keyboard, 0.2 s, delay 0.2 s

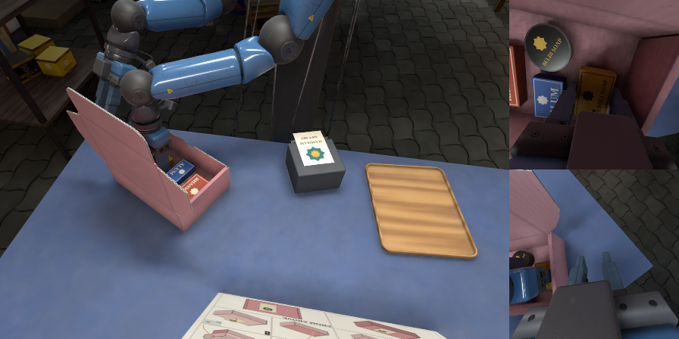R -368 503 610, -37 79 -49, -80 0 60, 26. L -250 613 521, -6 99 -8, -81 0 59, 52. Base. Camera 638, 1 77 63, 100 -2 0

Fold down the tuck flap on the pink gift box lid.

R> a4 r1 w1 e1 L> r6 z13
